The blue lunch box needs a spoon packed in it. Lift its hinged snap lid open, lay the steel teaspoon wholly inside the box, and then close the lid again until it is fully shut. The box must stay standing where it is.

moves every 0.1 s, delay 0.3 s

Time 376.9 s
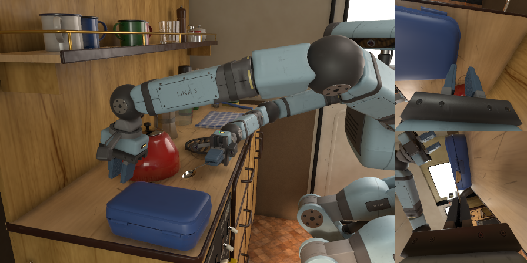C517 R507590457461515409506599514003e574585586 L457581418484598507408483535042e560513388

L547501524498501494500
L546502523498501494500
L542506520498501495500
L536511517499501496500
L524519511500501497500
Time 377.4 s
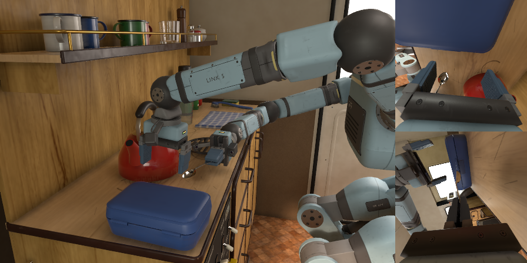C517 R507590457461515409506599514003e574585586 L482581431494600502408494538094e569505383

L513525505500501498500
L508525500
L508520497500500499500
L510511496
L511505495
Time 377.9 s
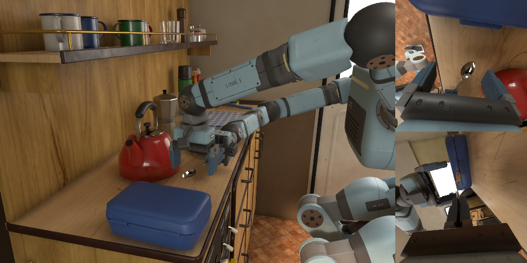C517 R507590457461515409506599514003e574585586 L497590438499600501408499540094e570506381

L512501494e509498492
L513500494
L512500495
L511501496
L508500497
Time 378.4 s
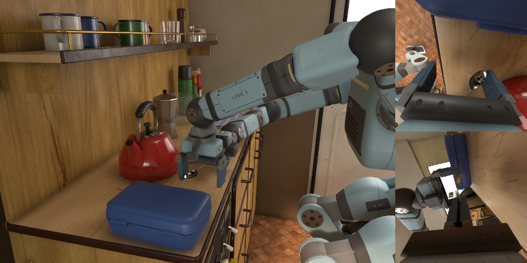C517 R508590457462515409506599514003e574585586 L502594435500600501408500540094e574506377

L506500497
hold
hold
hold
L499498501
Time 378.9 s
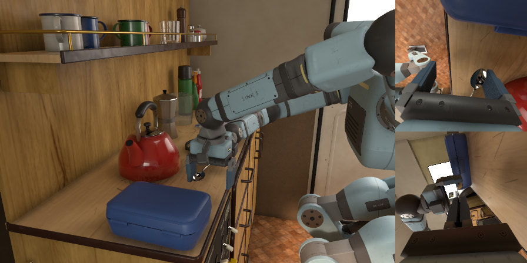C517 R508590457462515409506599514003e574585586 L507595433500600501408500540094e576507374

L497495502
L496487502
L495479501
L494475495501500500500
L492475487502500500462
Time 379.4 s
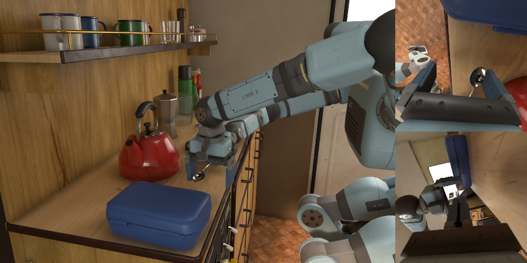C517 R507590457461515409506599514003e574585586 L506592434500600501408500540094e576506375

L487483474503499499500
L482493464504499498500
L480499458504498498500
L480501457504498498500
R499500497 L480500457505499498500e500513493
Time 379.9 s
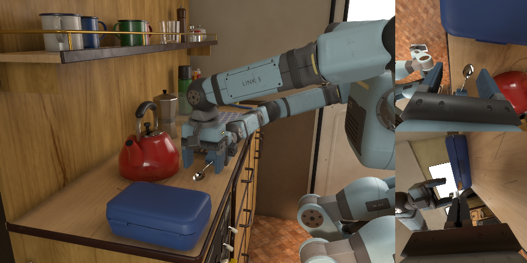C517 R507590457461515409506599514003e574585586 L500581423502600505408499539056e581508370

R498502494500499500500 L478500456505499498500
R496503490 L478501455505498498500
R495503487500498500500 L479501455505498498500
R495503485 L479501455504499498500
R495504485500499500500 L479501458504499499500
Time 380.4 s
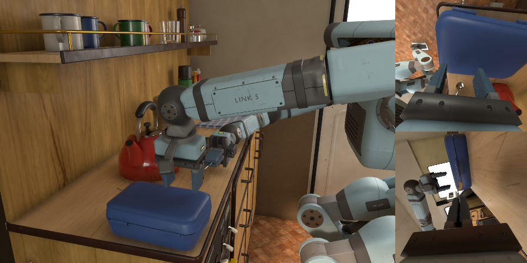C517 R506591454462515409506599514003e575587583 L488582399505599515407500536056e580516366

R494504486500499500500 L483506466503499499500
R495503487500498500500 L488512475502499499500
R496502490 L493519487501499499500
R497502494 L497524496
L500524502
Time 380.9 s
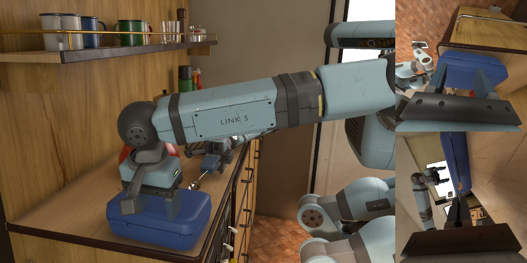C517 R504592446465515408505599515003e578592571 L479584378508597523406500534056e574523368

L502521504
L502516505
L502511505
L501507504
L501504502
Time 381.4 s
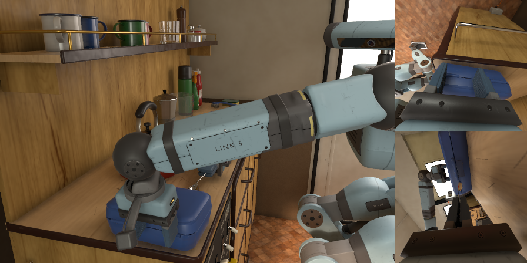C517 R503593445465516407505599515003e578593568 L479596378509597523406500534056e572527368

L500502501501500500500
L500501500
hold
hold
R500499498
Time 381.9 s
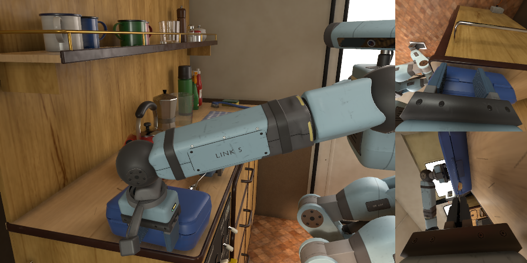C517 R503593445465516407505599515003e578593568 L479598379508597524406500534056e572528368

R500499497500499500500 L500500501
R499499495 L501500501
R499500494500499500500 L501500502
R499500494
R499501496 L500500502
R499501497
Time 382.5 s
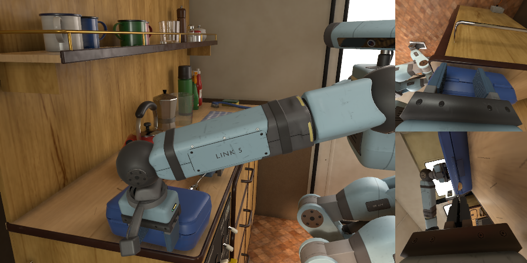C517 R503592443466516407505599515003e579593565 L479598380508597524406500534056e572527368

R500502497 L501500503
R500503496
R499503496
L500499504
R499502495e499495495
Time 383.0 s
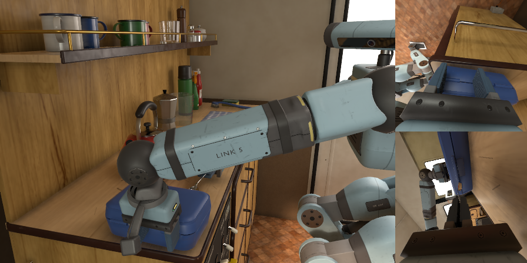C517 R502593442467515407505599514003e579593564 L479599380508597523406500533056e572527368

R499502494e498492496 L501499505
Re497492495 L501499506
L501499507
R499501493 L501499507
L501499507
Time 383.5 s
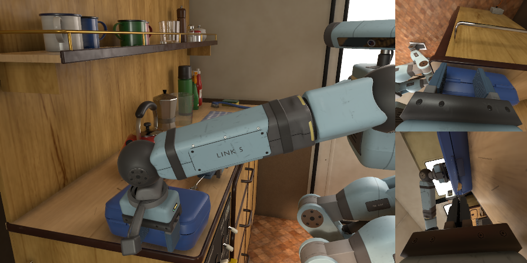C517 R502593442467515407505599514003e579592564 L479599380508597522406500533056e572527368

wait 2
L501499507
R500502492
R500503492
hold
R500503492e499496491 L501499508
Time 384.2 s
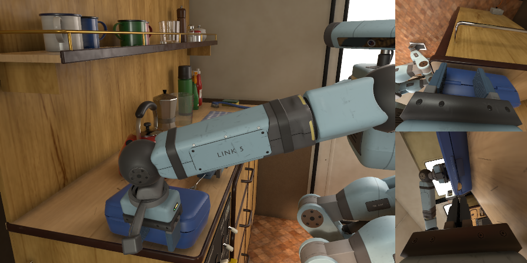C517 R502593442467515407505599514003e579592564 L480599380508597522406500533056e572527368

R499503491e499493492
Re499493491 L501499509
R499502490e499492490 L502499510
R499502489e499493489 L502499511
Re500494488 L502499510e500497502
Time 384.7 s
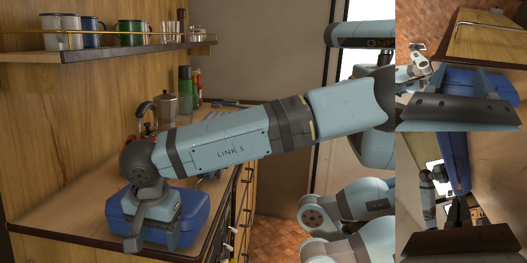C517 R502594443467514407505599514003e578592565 L480599380508597522406500533056e572527368

R499503491 L502500509
R499502491501499499500e499492491
Re499493491
L501501508
R500503492
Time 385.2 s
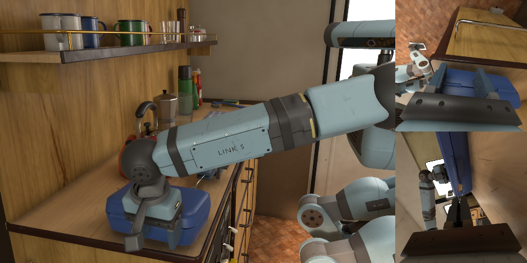C517 R502593442467514407505599513004e578590564 L480598381508597522406500533056e573526368

hold
R500503492502500500500
R500503492503499502500
R499502492504499505500
R500502492505498508500
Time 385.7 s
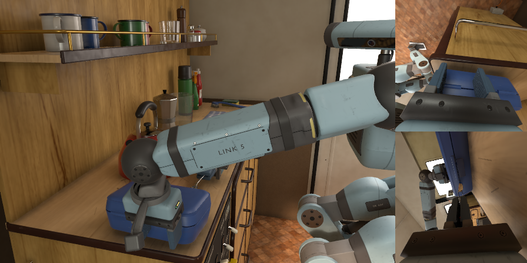C517 R502593442467514407505599513004e578590564 L480598381508597522406500533056e573526368

R500502492506498510500
R500501492506498511500e500496491
R500501492506497511500e500496491
R499501492505497511500e501497490
R499501492505498511500e500496491
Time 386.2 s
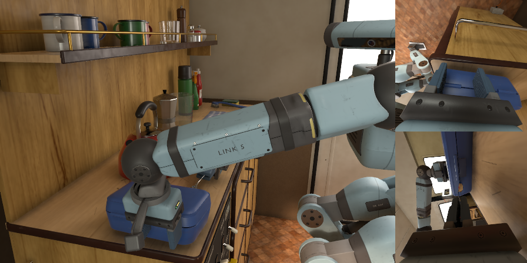C517 R502593442467514407490598519004e578590564 L480598381508597522406500533056e573526368

R500500492505498511500e500496491
R500500492505498512500
R500500492504498510500
R500500492502499507500
R500500492501499504500
